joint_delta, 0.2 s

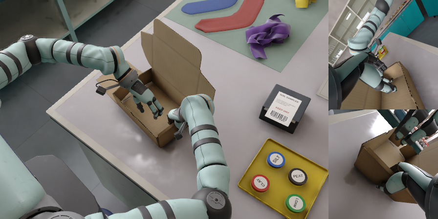R joints 70 44 -65 84 112 -71 -17, 517 -86 22, -2 -13 -99, 10 99 -14, 3, tips 13 32 103, 18 48 104, 4 49 103. L joints 66 42 -55 104 98 -57 2, 465 -24 115, 4 -24 -97, -19 95 -24, 44, tips 13 -2 105, 18 -59 105, 4 -58 105. Torso joints 250. Base. Camera 140 -480 924, 37 44 -82, 71 -70 -6

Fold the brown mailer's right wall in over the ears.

R501500499501499499502497t505532481i498480490m500489494 L506457483480456512523489t500488500i500500500m500500499 B500500500
